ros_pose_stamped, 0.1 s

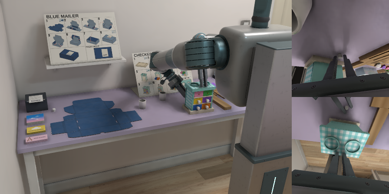R 479 -36 177, -37 0 -93, 0 -100 0, 14. L 631 -34 24, -48 -52 -70, 73 -68 0, 23. Base. Camera -884 783 762, 87 -30 -39, -32 -95 1
right_pose: {position: {x: 0.4790, y: -0.0359, z: 0.1765}, orientation: {x: -0.982, y: -0.002, z: 0.189, w: 0.001}}
right_gripper: {position: 0.0142}
left_pose: {position: {x: 0.6313, y: -0.0344, z: 0.0242}, orientation: {x: 0.846, y: 0.369, z: -0.353, w: 0.153}}
left_gripper: {position: 0.0230}
base: {forward: 0.0000, left: 0.0000, turn_left: 0.000}

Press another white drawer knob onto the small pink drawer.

right_pose: {position: {x: 0.4770, y: -0.0376, z: 0.1605}, orientation: {x: -0.982, y: -0.001, z: 0.191, w: 0.002}}
left_pose: {position: {x: 0.6324, y: -0.0341, z: 0.0166}, orientation: {x: 0.846, y: 0.369, z: -0.352, w: 0.153}}
